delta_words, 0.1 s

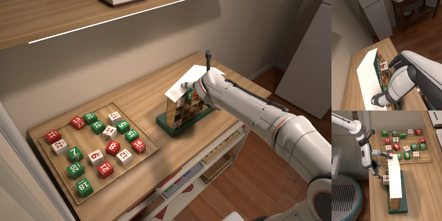R 177 603 735, -41 63 66, 91 34 24, 85, tips 31 -7 176, 18 137 176, 9 61 105, -14 57 94, -30 55 84. Base. Camera 852, 4 71 71, 100 -6 0

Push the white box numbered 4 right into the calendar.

R left 4 down 8 away 11 tipaway 2 ccw 7 tipleft 1 close 17t484519501i504492503m500500500r500500499l500501499 B500500500
